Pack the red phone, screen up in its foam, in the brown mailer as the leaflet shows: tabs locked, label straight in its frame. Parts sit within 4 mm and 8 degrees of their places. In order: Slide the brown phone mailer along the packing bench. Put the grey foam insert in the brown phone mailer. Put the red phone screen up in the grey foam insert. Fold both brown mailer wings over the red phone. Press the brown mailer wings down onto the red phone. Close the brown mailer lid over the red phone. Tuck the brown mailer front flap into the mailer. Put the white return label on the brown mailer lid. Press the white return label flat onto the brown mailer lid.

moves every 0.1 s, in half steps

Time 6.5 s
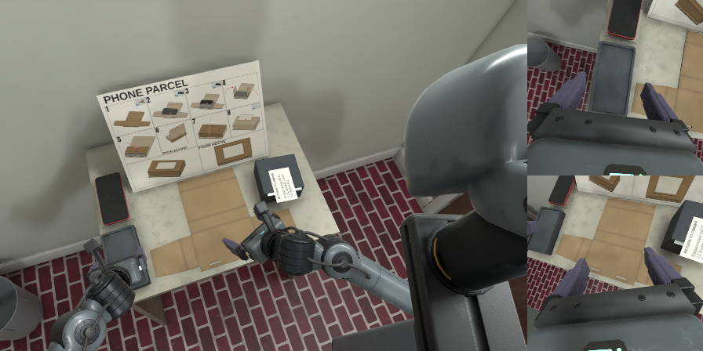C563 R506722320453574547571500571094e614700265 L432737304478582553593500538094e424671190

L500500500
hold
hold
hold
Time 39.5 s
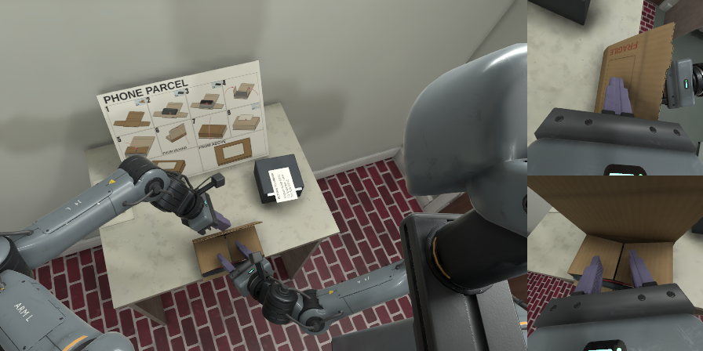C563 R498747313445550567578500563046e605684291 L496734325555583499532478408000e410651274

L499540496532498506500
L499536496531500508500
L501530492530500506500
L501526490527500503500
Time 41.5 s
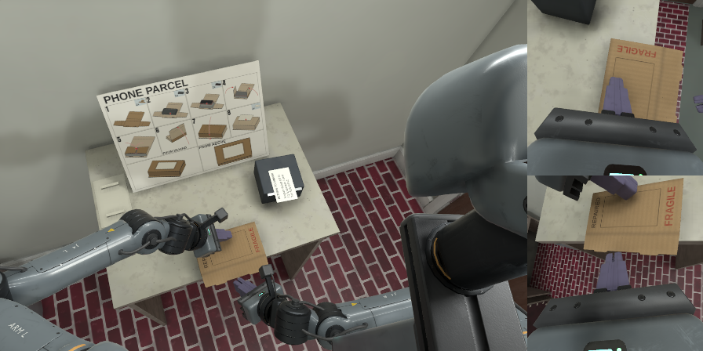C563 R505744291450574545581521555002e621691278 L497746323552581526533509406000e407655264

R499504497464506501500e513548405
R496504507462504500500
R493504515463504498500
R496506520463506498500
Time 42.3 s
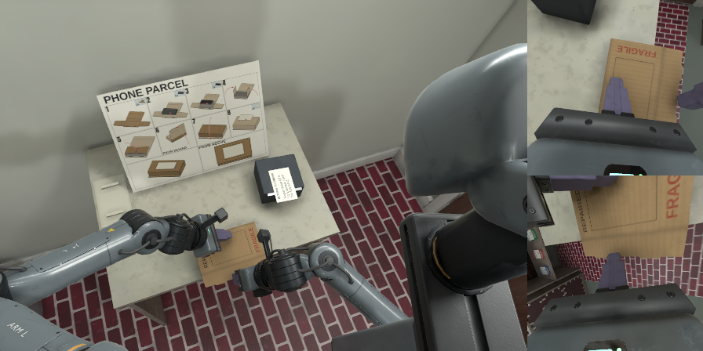C563 R504745294452587509584542534000e602705250 L497746323552581526533509406000e407655264

hold
hold
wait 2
R499500497
hold
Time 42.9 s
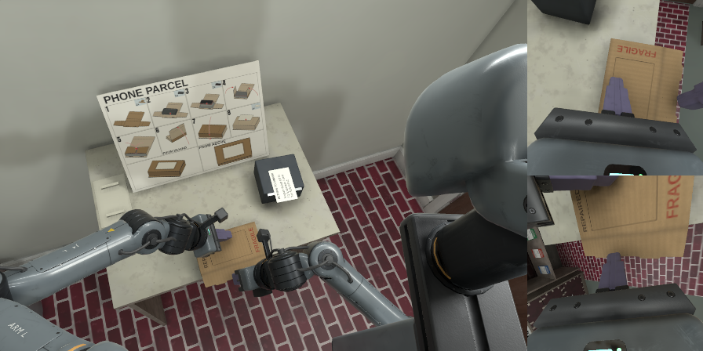C563 R504745294452587509584542534000e602705250 L497746323552581526533509406000e407655264

R499500497
hold
hold
R500512500494506498500
R502524501489508496500
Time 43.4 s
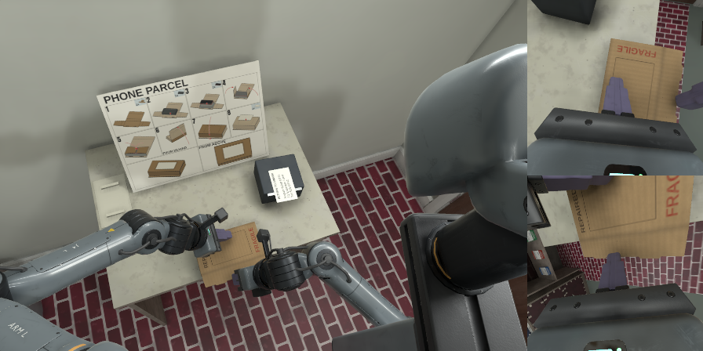C563 R504747294453588508585542531000e601705250 L497746323552581526533509406000e407655264

R501530498487502496500
R501530498489498496500
R501534496489496496500
R502538494487494496500
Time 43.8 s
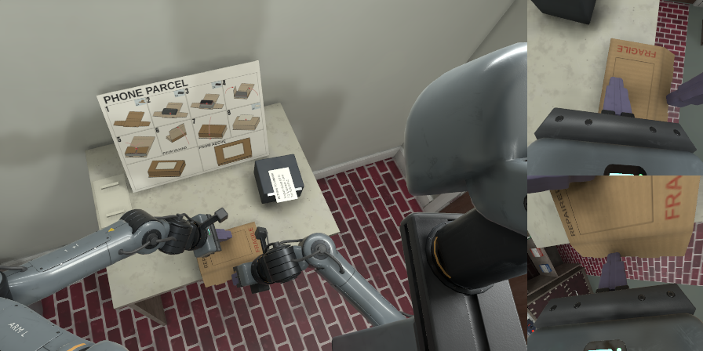C563 R503752295455589500586543528000e597705251 L497746323552581526533509406000e407655264

R501536496489494494500
R501528503
R498510512
R495496521498500499500
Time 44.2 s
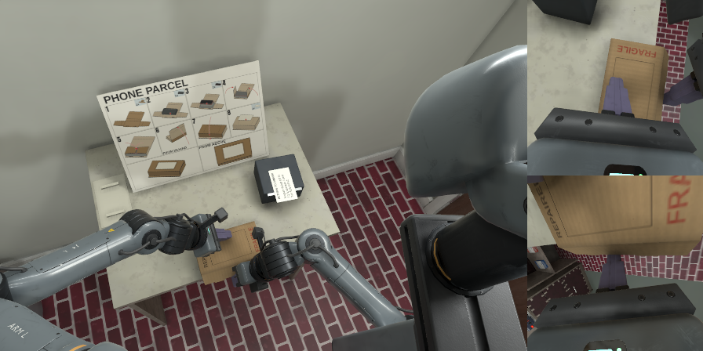C563 R503757295457590495586542529000e595704254 L497746323552581527533509406000e407655264

R492490525
R491490527
R494492525
R494492525
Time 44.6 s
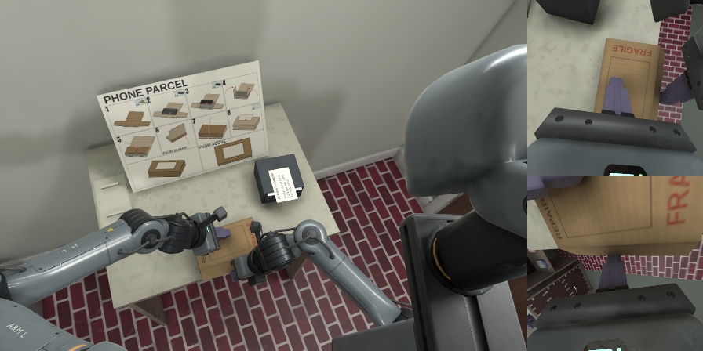C563 R502756298458591493586542529000e592703258 L496746324552581527534510406000e407655264

R494492525
R492494523 L504510489
L508510475496504501500
L515508463
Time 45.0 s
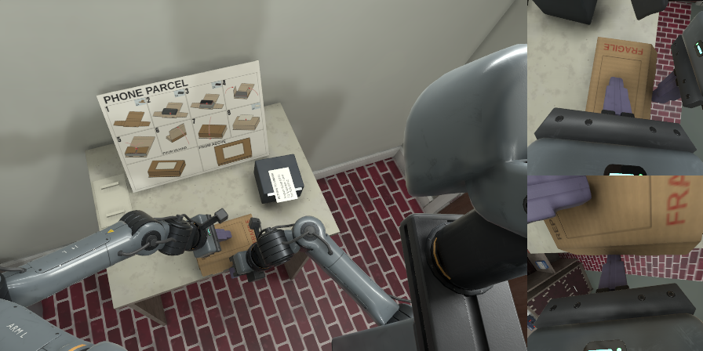C563 R502756301458591493586542529000e591702259 L497746322552581527533510406000e407655263

R497494508 L518508453
L518510453
R499496502 L510512470
R500496500 L504514487
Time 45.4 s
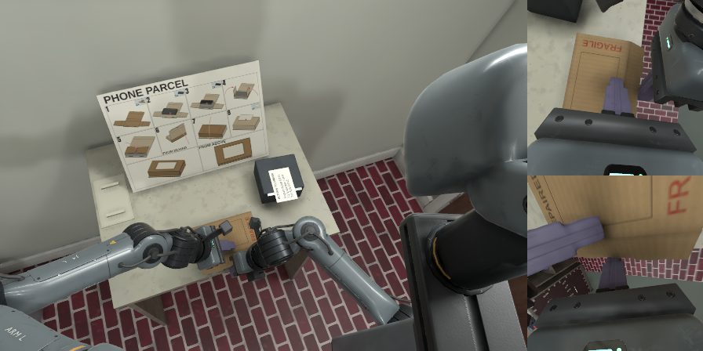C563 R502756301458590494586542528000e591702259 L499746316552581527533510406000e406656261

R501496498 L501516492
R501498498
R501500496 L500514494
R502500494
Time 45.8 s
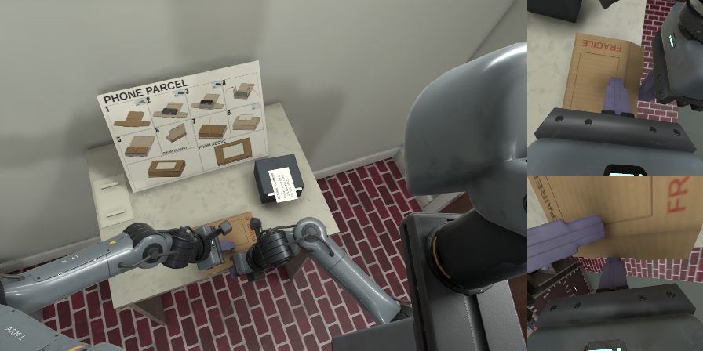C563 R502755301457590495586542528000e592702259 L499746316552581526532510406000e406656261

R503500492
R503500492
R503500492
R504502493
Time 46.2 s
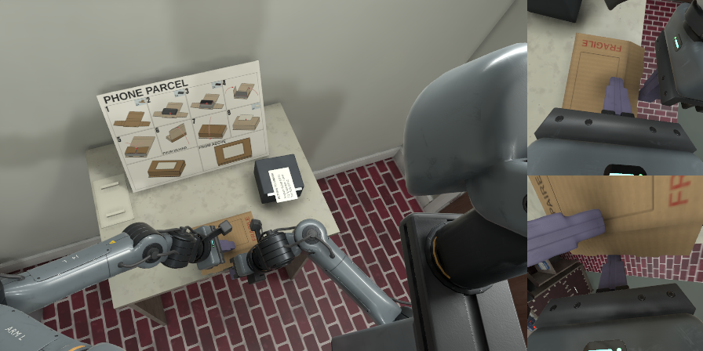C563 R502755299457590495586542529000e592703258 L499746316552581526532509406000e406656261

R504502495
Re496502492
hold
hold
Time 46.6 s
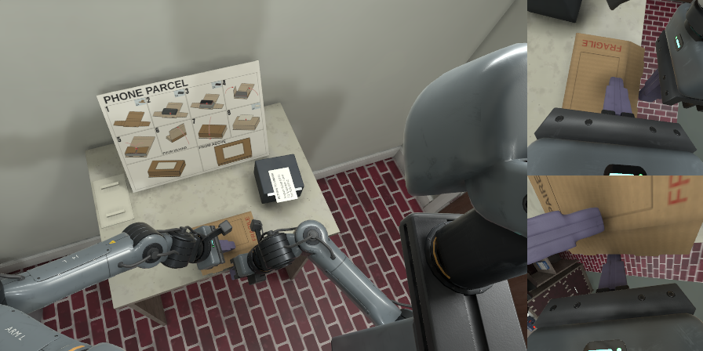C563 R502755299457590495586542529000e592703257 L499746316552581526532509406000e406656261

hold
hold
hold
R504502495
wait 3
R504486495506502502500
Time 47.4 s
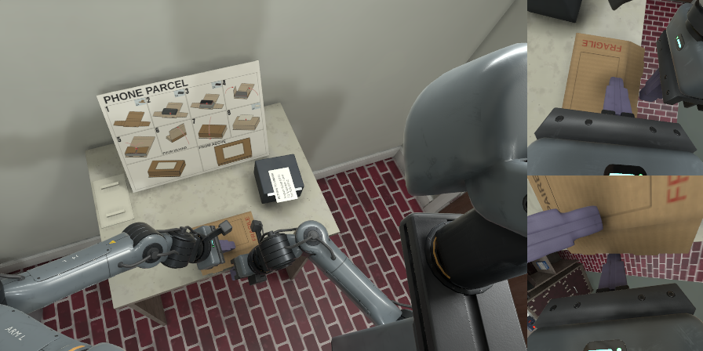C563 R502756299457590495586542529000e592703257 L499746315552581526532509406000e406656261

R507472492511502504500
R506464496513504504500
R499464504513506504500
R494482513508504503500
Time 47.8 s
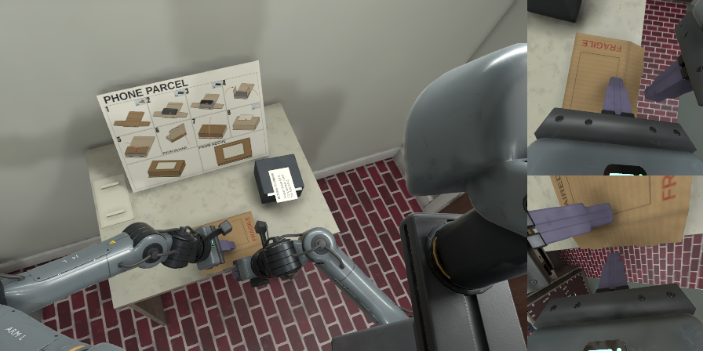C563 R503749299455589504586542530000e597704254 L499746315552581526532509406000e406656261

R494502519
R497514516498500499500
R500520506494498498500
R500518500494496498500
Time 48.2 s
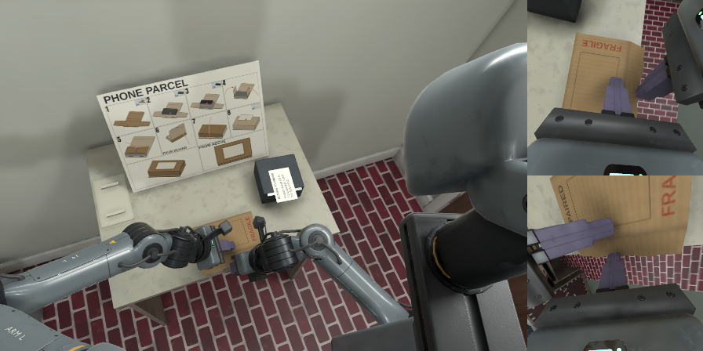C563 R502750302455589505586542530000e596703257 L499746315552581526532509406000e406656261

R500512500494498498500 L502512494
L503498497
L501484504497500501500
L490484535
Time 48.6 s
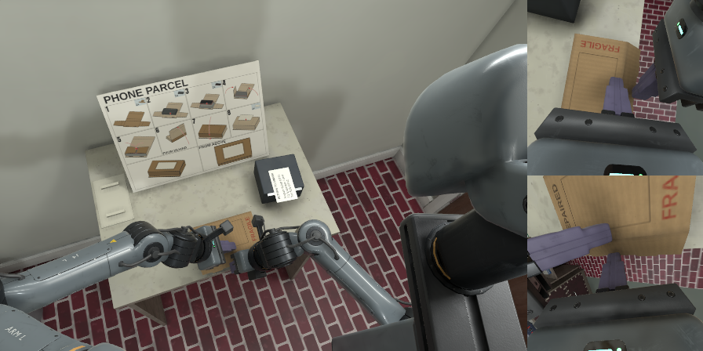C563 R502752303455589501586542529000e594703258 L500746315552582525532508406000e406655262

L478494564
R500504500 L475500574
L477502568
L486506542
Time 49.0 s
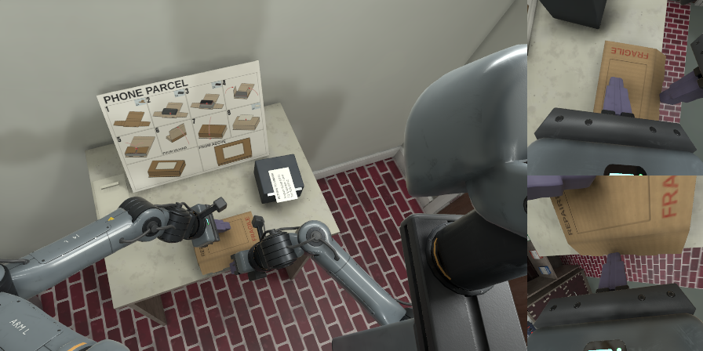C563 R502752303455590501586542529000e594703258 L496744328552582525532508406000e408655267

L496512511
L501516498
L499514497
L499510497
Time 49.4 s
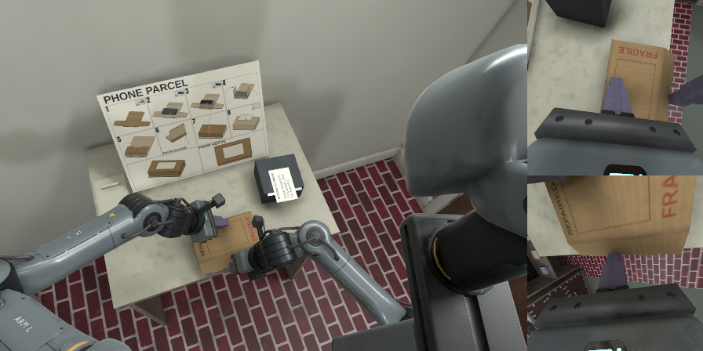C563 R502752303455590502586542529000e594703258 L494746331552582525532508406000e409656267

hold
hold
R499506504498498499500
R497510508496498499500
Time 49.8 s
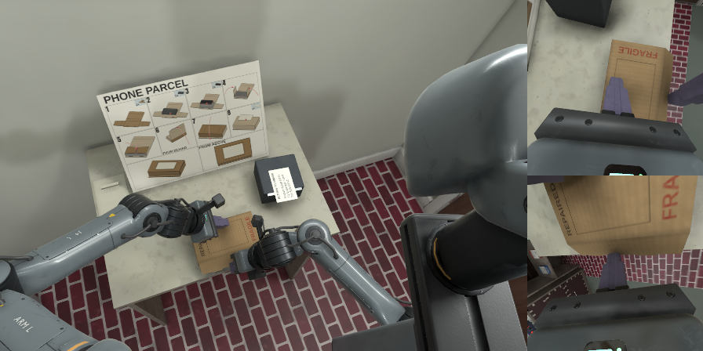C563 R502752303456590501586542529000e594703258 L494746331552582525532509406000e409656267

R497512509494498498500
R497512509494496498500
R497518508494496498500
R498524506496498499500e490498505
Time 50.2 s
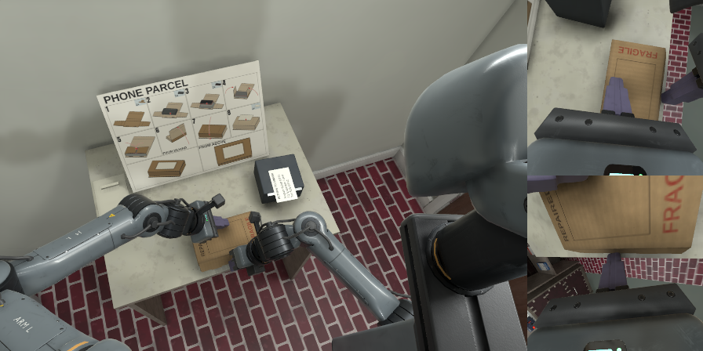C563 R501754305457590496585543530000e591701262 L494746331552582525532508406000e409656267

R499520502
R503514499
hold
hold
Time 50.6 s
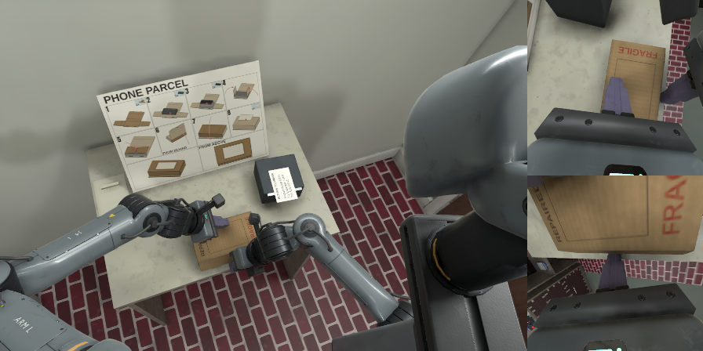C563 R501757304457590495585542530000e591702261 L494746331552581525532509406000e409656267

hold
R498494506
R497490508
R496490513
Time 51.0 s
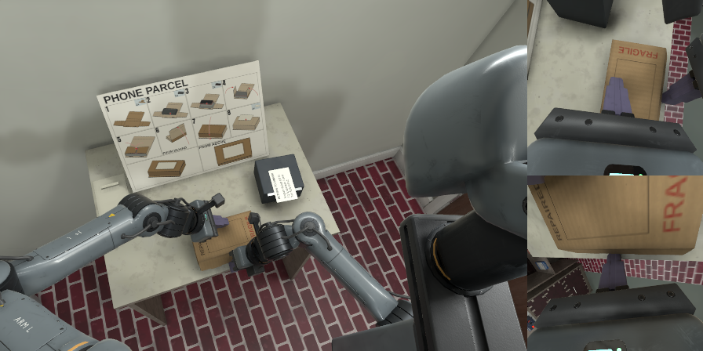C563 R501756304457590494586542530000e590701261 L494746332552581526533509406000e409656267

R494492517
R493494521
R492494523
R492492523502502501500
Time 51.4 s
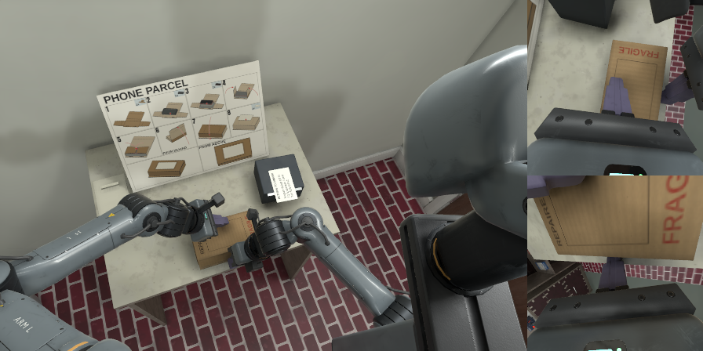C563 R500756307458590494586542530000e589700264 L494746332552581526533510406000e409656267

R493494521
hold
hold
hold
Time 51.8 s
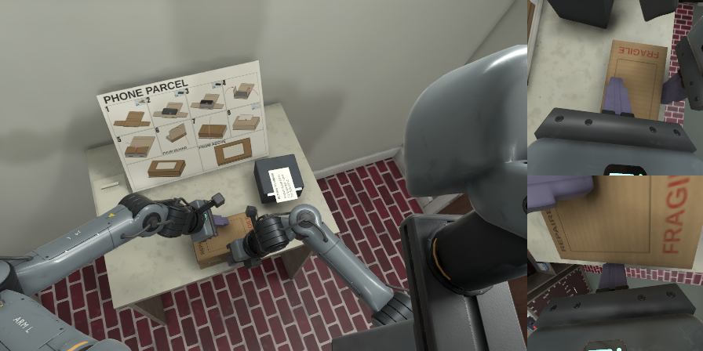C563 R500756308458590494586542530000e588699265 L494746332552581526533509406000e409656267

hold
L506510477
L511508460
R501498504 L518508447
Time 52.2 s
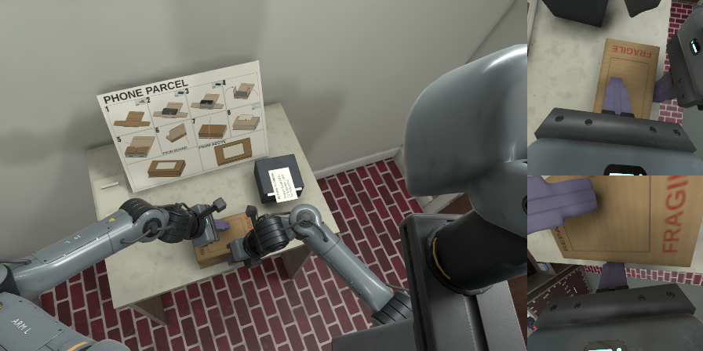C563 R499756309458590494586542530000e588699265 L495746328551582526533510406000e408656266

R501498503 L518508447
R502498501 L512512464
R501500498 L505516485
R501500496 L503516491
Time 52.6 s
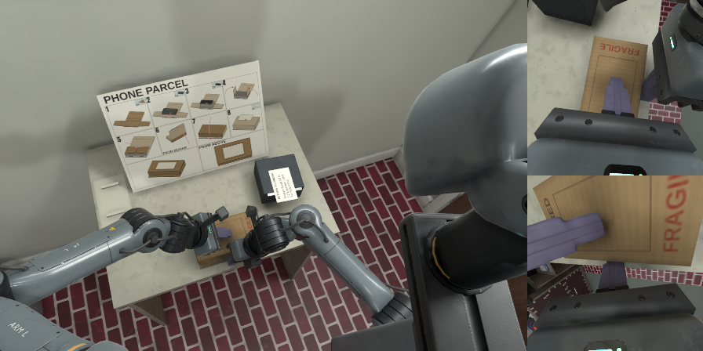C563 R499756308457590495586542530000e588700265 L497746324552581526533510406000e407656264

R504500495
hold
R504502493
R503500492
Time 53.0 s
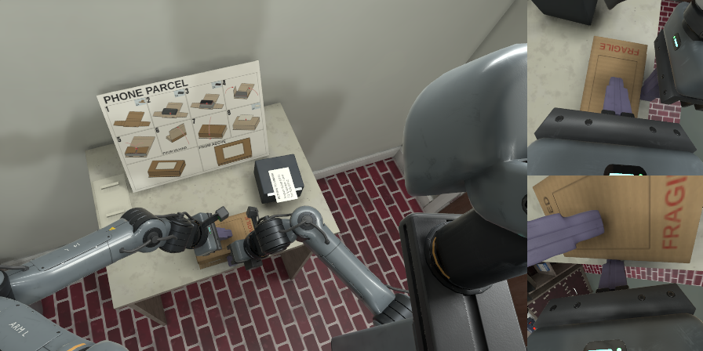C563 R500756308457590495586542530000e589700264 L497746324552581526533509406000e407656264

R503500491
R504502493
R504502493
hold
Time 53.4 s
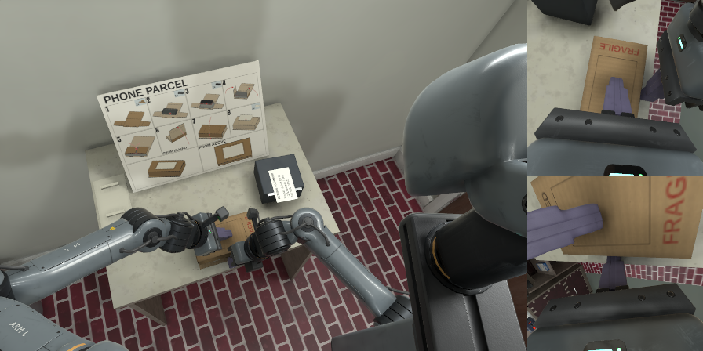C563 R500756307457590495586542530000e589700263 L497746324552581526533509406000e407656264

hold
hold
R513492494506500500500 L501506498
R525480489517500499500 L497498503
R543468491526498498500 L494486511500502500500
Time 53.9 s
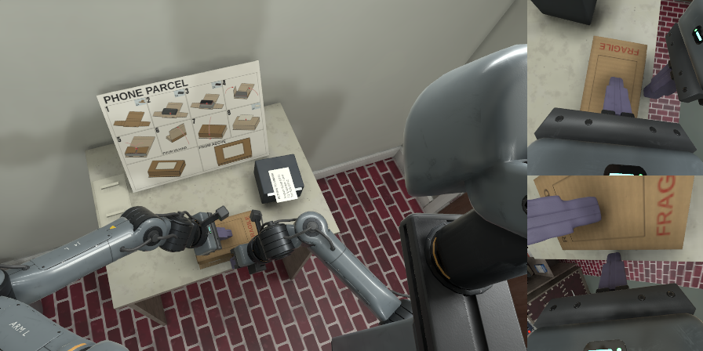C563 R503753306458591501586540532000e593702261 L497746324552582525532508406000e407656264

R557458500531494496500e568512474 L493474515
R573456516533486490500e567504489 L497470509
R582458525534482486500e570494505 L499472502500500500530
R583456534534480486500e574488512 L504474499499496497500
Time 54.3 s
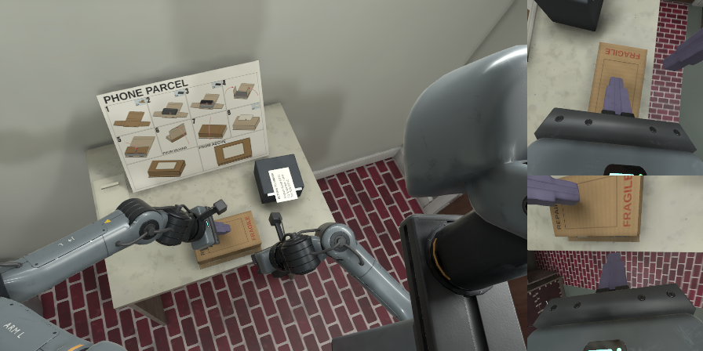C563 R518744308462591520584524548000e609703258 L496740325552582525532509406000e406653264

R583458536534478486500e579484516 L508478501496488492500
R580460539531478489500e585478518 L513482500492474485500
R576464544527478494500 L517484499491460478500
R569468553521476501500 L523486501489448471500
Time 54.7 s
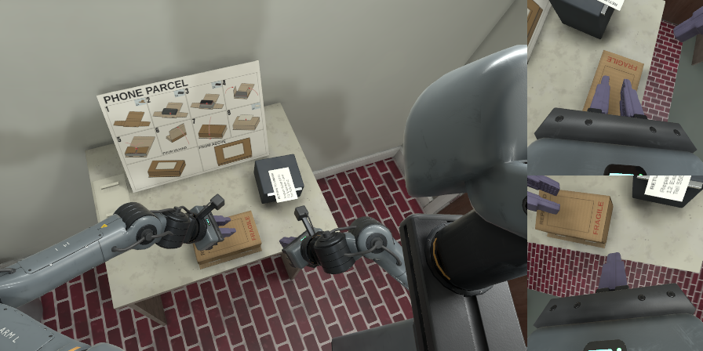C563 R536735317464587535576505565000e627698262 L498736326555577531550500413029e405653261

R564470561517474506500 L525488502486440466500
R560472567513472511500 L527488503485438463500
R559476570510472514500 L528490503486436461500
R556478572508472513500e545468511 L530492504486436461500
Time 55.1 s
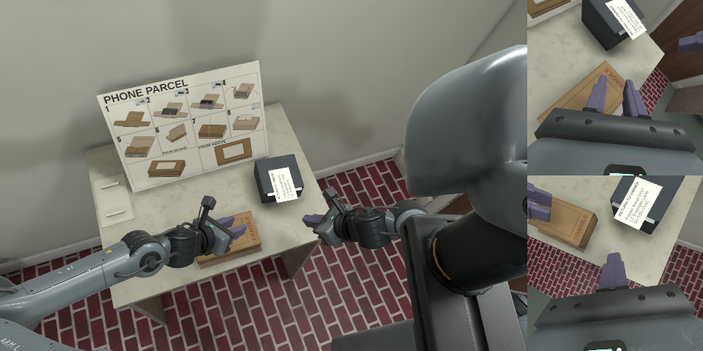C563 R549729331451580535560502580000e644689264 L504733326556566550580473446030e405657256

R556476572508470513500e533470515 L532494504485436463500
R555476569508470513500 L534496507487436464500
R557478568508472513500 L535498508487438464500
R547482556507478511500 L537500508488440460500
